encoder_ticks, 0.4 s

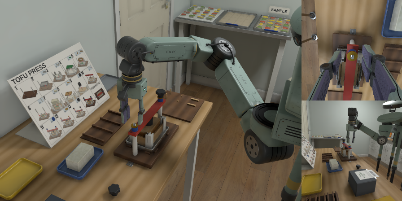R joints 48 114 -71 103 -62 102 -33, 656 74 199, 0 0 -100, 100 10 0, 40. Torso joints 600. Base. Camera 234 796 802, 37 -76 -54, -89 -45 1
2597,3344,1246,3224,1347,3206,1668,40,600,0,0,2048

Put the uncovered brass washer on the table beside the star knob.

2625,3324,1221,3255,1324,3181,1699,40,600,0,0,2048
